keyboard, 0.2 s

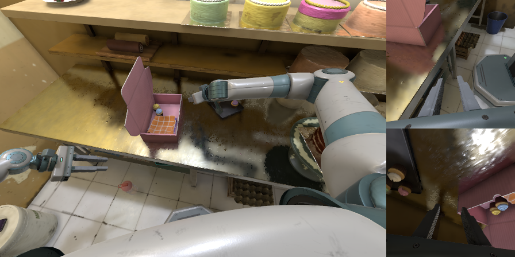R 11 538 590, -34 71 62, -88 0 -48, 52. L -405 623 243, 67 70 24, 33 0 -94, 33. Base. Head -12 54. Camera 661, 0 81 58, 100 0 0

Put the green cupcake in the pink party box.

R> d45 f3 w14 i1 e6 j1
